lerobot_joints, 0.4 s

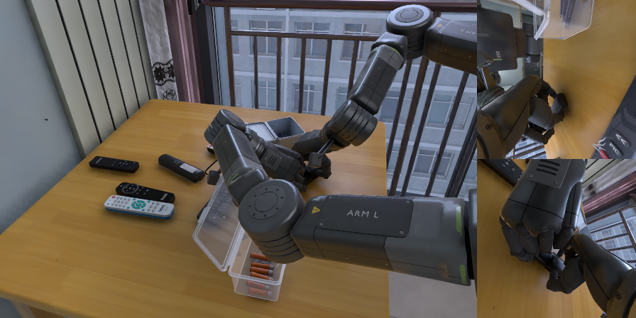R joints 104 20 -110 114 51 -93 102, 481 -82 13, -2 -25 -97, 99 -15 2, 19, tips 17 22 107, 17 69 108, 6 44 64, -9 41 58, -22 41 52. L joints 81 10 -72 53 117 -104 -158, 492 -18 13, -11 -64 -76, 98 -18 0, 17, tips 12 -25 124, 14 -69 125, 7 -45 62, -10 -43 56, -22 -42 51. Torso joints 171. Base. Camera 174 596 573, 51 -64 -58, -81 -59 -5
{"right_j1.pos": 104.2, "right_j2.pos": 20.3, "right_j3.pos": -110.3, "right_j4.pos": 113.6, "right_j5.pos": 51.4, "right_j6.pos": -93.2, "right_j7.pos": 102.1, "right_grip.pos": 20, "right_thumb_x.pos": 17.0, "right_thumb_y.pos": 22.3, "right_thumb_z.pos": 107.4, "right_index_x.pos": 16.9, "right_index_y.pos": 69.1, "right_index_z.pos": 108.3, "right_middle_x.pos": 6.1, "right_middle_y.pos": 43.6, "right_middle_z.pos": 64.1, "right_ring_x.pos": -9.5, "right_ring_y.pos": 41.0, "right_ring_z.pos": 57.5, "right_little_x.pos": -21.6, "right_little_y.pos": 41.0, "right_little_z.pos": 52.1, "left_j1.pos": 80.6, "left_j2.pos": 9.5, "left_j3.pos": -72.1, "left_j4.pos": 52.7, "left_j5.pos": 116.7, "left_j6.pos": -104.2, "left_j7.pos": -157.8, "left_grip.pos": 18, "left_thumb_x.pos": 12.0, "left_thumb_y.pos": -25.0, "left_thumb_z.pos": 123.9, "left_index_x.pos": 14.4, "left_index_y.pos": -69.1, "left_index_z.pos": 125.2, "left_middle_x.pos": 6.6, "left_middle_y.pos": -45.3, "left_middle_z.pos": 62.4, "left_ring_x.pos": -9.9, "left_ring_y.pos": -43.0, "left_ring_z.pos": 55.6, "left_little_x.pos": -21.9, "left_little_y.pos": -41.7, "left_little_z.pos": 51.1, "t1.pos": 170.5, "forward.pos": 0.0, "left.pos": 0.0, "turn_left.pos": 0.0}

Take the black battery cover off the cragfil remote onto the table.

{"right_j1.pos": 106.1, "right_j2.pos": 20.5, "right_j3.pos": -109.9, "right_j4.pos": 114.0, "right_j5.pos": 53.3, "right_j6.pos": -93.3, "right_j7.pos": 101.7, "right_grip.pos": 5, "right_thumb_x.pos": 16.6, "right_thumb_y.pos": 26.8, "right_thumb_z.pos": 105.3, "right_index_x.pos": 17.7, "right_index_y.pos": 62.7, "right_index_z.pos": 106.3, "right_middle_x.pos": 6.1, "right_middle_y.pos": 44.6, "right_middle_z.pos": 62.5, "right_ring_x.pos": -10.2, "right_ring_y.pos": 42.7, "right_ring_z.pos": 56.4, "right_little_x.pos": -21.5, "right_little_y.pos": 41.9, "right_little_z.pos": 51.2, "left_j1.pos": 80.1, "left_j2.pos": 9.0, "left_j3.pos": -72.7, "left_j4.pos": 51.6, "left_j5.pos": 115.9, "left_j6.pos": -104.1, "left_j7.pos": -158.5, "left_grip.pos": 2, "left_thumb_x.pos": 20.0, "left_thumb_y.pos": -64.9, "left_thumb_z.pos": 107.0, "left_index_x.pos": 22.4, "left_index_y.pos": -29.1, "left_index_z.pos": 106.2, "left_middle_x.pos": 6.7, "left_middle_y.pos": -44.5, "left_middle_z.pos": 63.0, "left_ring_x.pos": -10.0, "left_ring_y.pos": -43.2, "left_ring_z.pos": 55.1, "left_little_x.pos": -21.5, "left_little_y.pos": -41.8, "left_little_z.pos": 51.2, "t1.pos": 170.3, "forward.pos": 0.1, "left.pos": -0.1, "turn_left.pos": 0.0}
